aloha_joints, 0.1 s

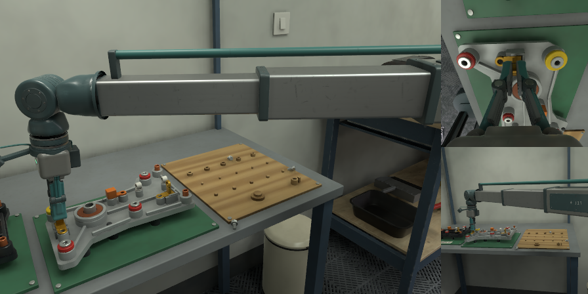R joints 34 90 250 249 2 -86 146, 867 -531 88, 8 0 -100, 0 -100 0, 5. Torso joints 657. Base. Camera 916 139 464, -50 -78 -38, -84 55 -1
[0.585, 1.567, 0.250, 0.249, 0.040, -1.499, 2.553, 0.06, 0.657, 0.000, 0.000, 0.000]

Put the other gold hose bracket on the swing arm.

[0.576, 1.567, 0.255, 0.255, 0.005, -1.543, 2.563, 0.00, 0.657, 0.000, 0.000, 0.000]
